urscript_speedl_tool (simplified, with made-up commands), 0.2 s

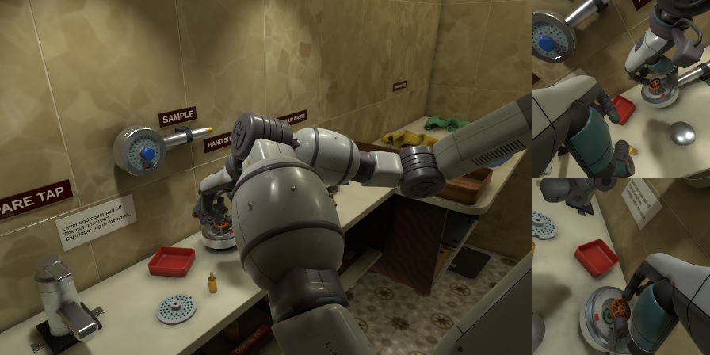R -132 484 826, -2 99 11, -99 0 -13, 18, tips 25 31 133, 26 84 135, 9 55 80. L -92 395 650, 0 100 -1, 81 -1 -59, 19, tips 24 -30 133, 25 -86 136, 8 -54 93. Camera 1348, -1 39 92, 100 2 0

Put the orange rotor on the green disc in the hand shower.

right: speedl(in_tool([0.003, 0.000, 0.023, 0.00, 0.00, 0.00]), a=5)
right: rq_move(250)
right: set_thumb([0.000, 0.000, 0.000])
right: set_index([0.000, 0.000, 0.000])
right: set_middle([0.000, 0.000, 0.000])
left: speedl(in_tool([0.000, 0.000, 0.000, 0.00, 0.00, 0.00]), a=5)
left: rq_move(214)
left: set_thumb([0.000, 0.000, 0.000])
left: set_index([0.000, 0.000, 0.000])
left: set_middle([0.000, 0.000, 0.000])
